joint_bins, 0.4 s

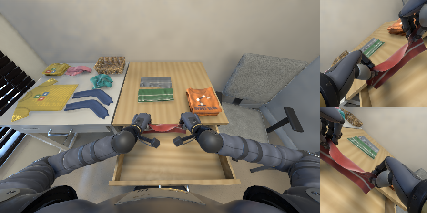R joints 31 50 -69 141 -3 -77 72, 409 -113 893, 28 10 -96, 94 18 29, 0, tips 15 36 125, 20 50 125, 4 50 127, -12 47 122, -28 49 110. L joints 24 37 -63 138 -6 -80 62, 405 57 889, 27 -14 -95, -93 21 -29, 0, tips 12 -37 126, 17 -51 125, 4 -51 126, -13 -47 122, -28 -49 110. Torso joints 702. Base. Head 0 52. Camera 126 0 1406, 61 0 -79, 0 -100 0

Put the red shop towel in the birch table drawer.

125 151 131 130 134 143 134 0 128 128 128 128 128 128 128 128 128 128 128 128 128 128 128 131 107 122 117 125 121 123 1 128 128 128 128 128 128 128 128 128 128 128 128 128 128 128 128 128 128 128 128 128
